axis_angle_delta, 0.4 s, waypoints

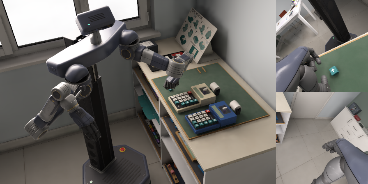R 277 -364 320, 1 0 -100, 100 1 1, 96, tips 15 -12 123, 21 106 124, 4 106 125, -13 107 122, -28 104 102. L 240 417 45, 0 0 -100, 38 93 0, 19, tips 17 -23 106, 17 -71 107, 7 -43 73, -10 -40 64, -22 -39 57. Base. Camera 1175 -1051 1406, -50 60 -62, 80 60 -7

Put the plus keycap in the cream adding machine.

right position: 0.0 0.0 0.0
left position: -1.8 1.3 -1.4; rotation: 0.00 0.02 1.00 2.5; gripper: 2.0; thumb: 0.0 0.0 0.0; index: 0.0 0.0 0.0; middle: 0.0 0.0 0.0; ring: 0.0 0.0 0.1; little: 0.1 0.0 0.2
base: 0.0 0.0 0.0
